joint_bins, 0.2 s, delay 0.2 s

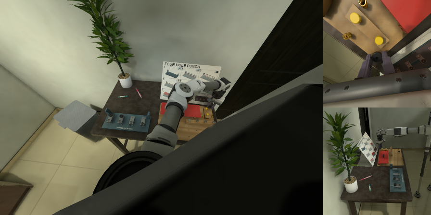R joints 42 85 107 51 83 73 -25, 510 -611 37, 0 0 -100, 92 38 0, 25. Torso joints 670. Camera 235 -35 703, 53 -28 -80, -47 -88 0

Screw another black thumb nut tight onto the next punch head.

100 140 128 167 126 128 79 35 128
